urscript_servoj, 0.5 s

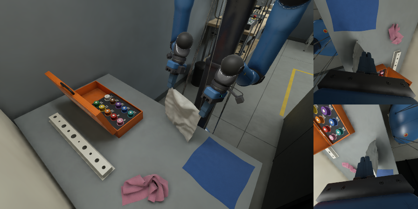R joints -37 -19 141 -12 -104 -42, 327 -88 232, 36 1 -93, -90 27 -34, 2. L joints -14 -11 135 1 -104 -93, 395 136 229, 32 -9 -94, 90 -27 33, 2. Torso joints 845. Base. Camera 883 251 701, -58 -44 -69, -63 77 4
servoj([-0.6405, -0.3233, 2.4524, -0.2106, -1.8192, -0.7410]) # right
rq_move(250) # right
servoj([-0.2364, -0.1988, 2.3506, 0.0175, -1.8116, -1.6179]) # left
rq_move(249) # left
set_torso([0.845])
set_base([0.000, 0.000, 0.0000])

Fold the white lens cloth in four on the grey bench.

servoj([-0.5316, -0.2440, 2.3388, -0.1743, -1.8140, -0.8343]) # right
rq_move(253) # right
servoj([-0.2374, -0.1088, 2.2155, 0.0144, -1.7967, -1.6135]) # left
rq_move(253) # left
set_base([0.000, 0.000, -0.0001])
